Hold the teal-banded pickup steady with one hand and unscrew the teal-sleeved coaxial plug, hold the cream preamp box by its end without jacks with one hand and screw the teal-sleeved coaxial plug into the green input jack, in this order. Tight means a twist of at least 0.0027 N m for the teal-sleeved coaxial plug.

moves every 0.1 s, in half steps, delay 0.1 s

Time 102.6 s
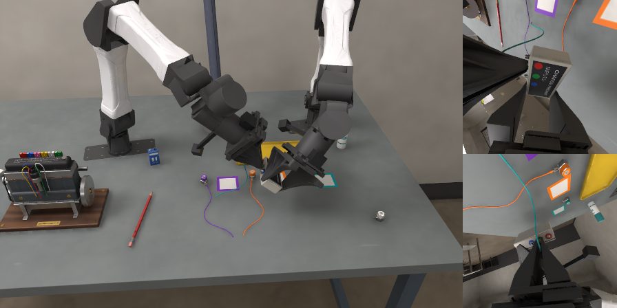C536 R515636424579562498519479596005 L518644412442575468579561502043

R498502499604584498500
R498496499604584498500
R498490499603584495500
R496490498603582495500
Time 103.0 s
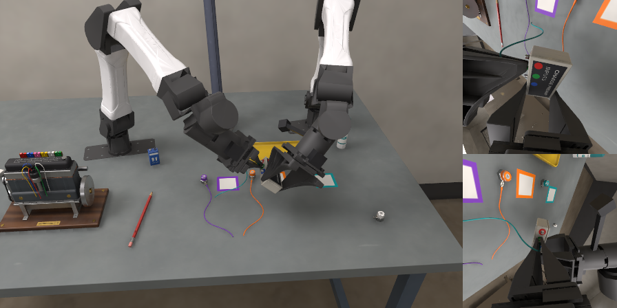C536 R515636425578562498558428538005 L518644412442575468579561502043

R498492499603584495500
R500492500597580497500
R501494503586570498512
R500496500556546499500
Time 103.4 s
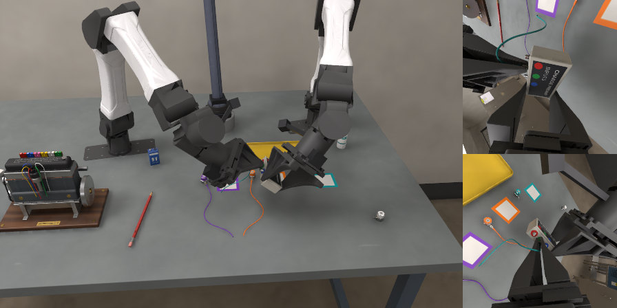C536 R515636426578562498555429455005 L518644412442575468579562502043

R499498497525522499500
hold
R498498499494496499500
R495500497464470500500
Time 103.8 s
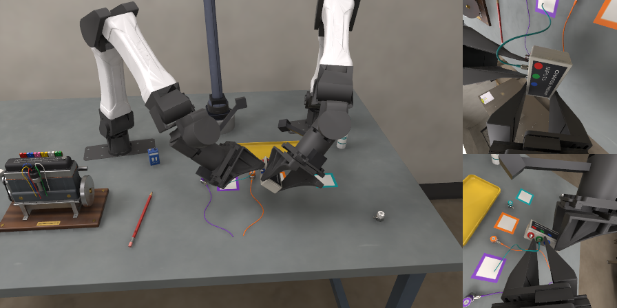C536 R515636426578562497542444429017 L518644412442575468579562502043

R495502497429442503500
R498500495405422502500
R502502496396416502500
R501504494394416502500
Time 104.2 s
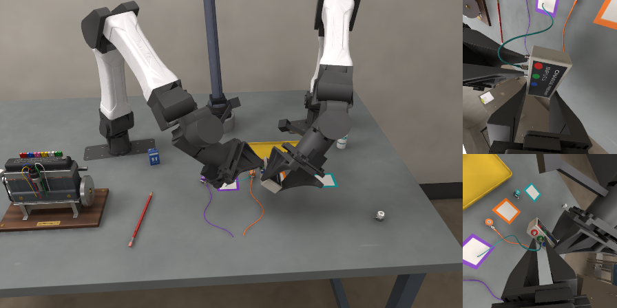C536 R514636426578562498559425470017 L518644412442575468579562502043

R504502497395416504500
R503496499394416502500
R503490499393416501500
R502492496394418499500
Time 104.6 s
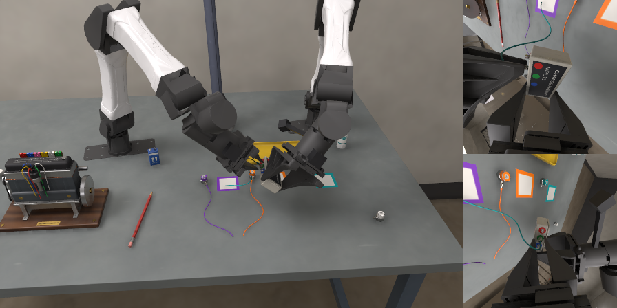C536 R515636425578562498553436555017 L518644412442575468579562502043

R504490495393416501500
R504488497394418499500
R503490499393418501500
R501494503394418502500
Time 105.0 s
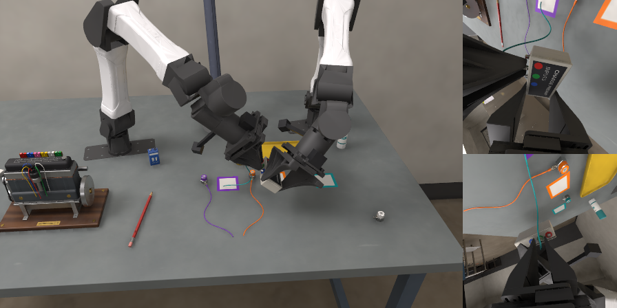C536 R515635424579561498508494600017 L518644412442575468579562502043

R504498502394418502500
R501498503402424501500
R501496503411432501489
R501494503440454499500
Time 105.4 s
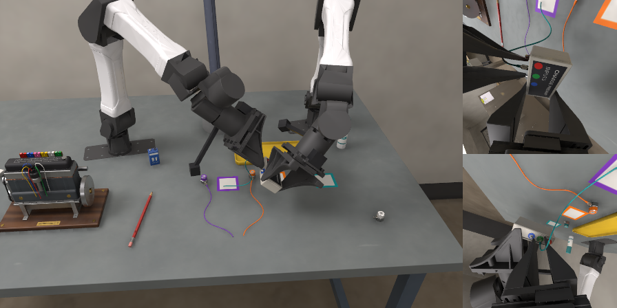C536 R516635424579561498459555572017 L518644412442575468579562502043

R501496503471478499500
hold
R500498500504504500497
R499502497538530501500
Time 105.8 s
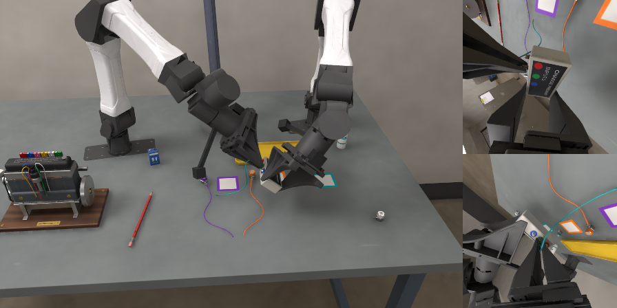C536 R516634425579561498446571546005 L518644412442575468579562502043

R497508496575558501500
R499508497600578500506
R499508497607584499500
R498506499607584499500
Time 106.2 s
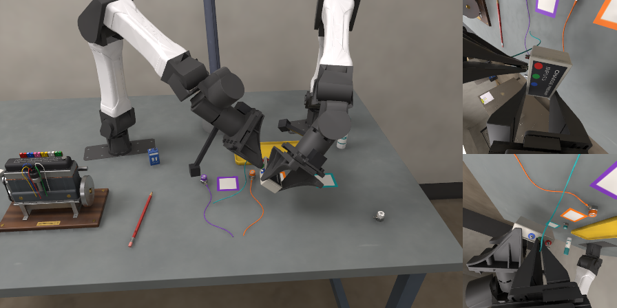C536 R515635424579562498467545583005 L518644412442575468579562502043

R498506499607584499500
R498504499605582500500
R498504499605584500500
R498504499606584498500
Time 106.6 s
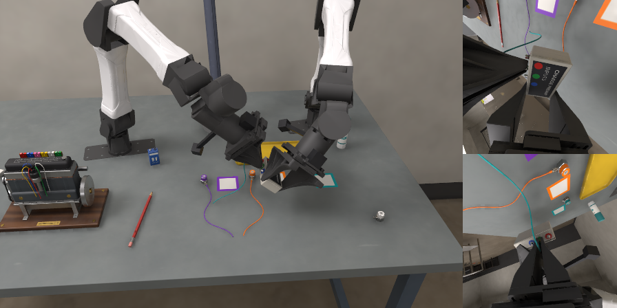C536 R515636424578562498519478596005 L518644412442575468579562502043

R499504497604584498500
R499498497605584496500
R499494497602584497500
R499492497602584497500
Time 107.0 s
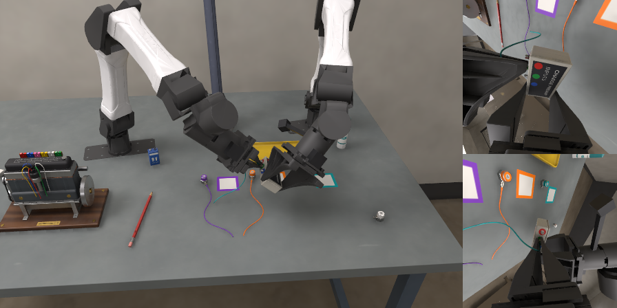C536 R515636425578562498558428539005 L518644412442575468579562502043

R499492497602582497500
R500492500597580497500
R501494503587572496512
R502496501556548499500
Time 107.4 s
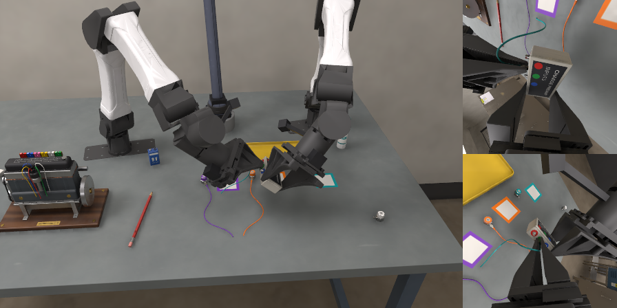C536 R515636426578562498555429455005 L518644412442575468579562502043

R499496497525522499500
hold
R499498502494496499500
R497500501464470500500
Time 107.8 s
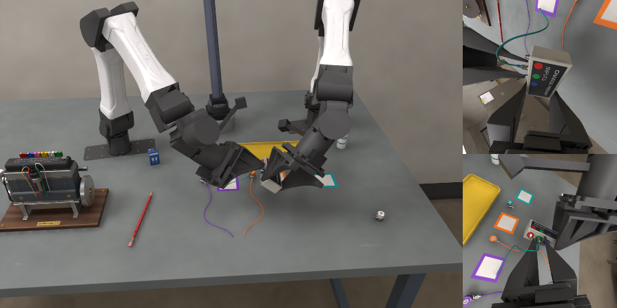C536 R515635425578562497542444429017 L518644412442575468579562502043

R496502498429442503500
R500502496405422502500
R502502496398416503500
R500504496395416504500
